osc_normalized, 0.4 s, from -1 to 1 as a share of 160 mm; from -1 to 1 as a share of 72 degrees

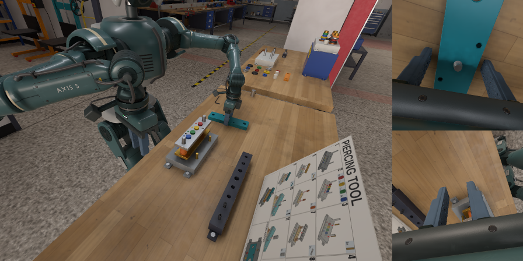R 338 -347 202, -1 1 -100, -97 26 1, 28. L 418 187 20, -1 0 -100, -7 100 1, 74. Base. Camera 626 -613 549, -35 72 -61, 88 47 6

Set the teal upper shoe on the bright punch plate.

[0.000, 0.000, 0.000, 0.000, 0.000, 0.000, 0.49, 0.002, -0.002, -0.028, 0.000, 0.000, 0.000, -0.35, 0.000, 0.000, 0.000]
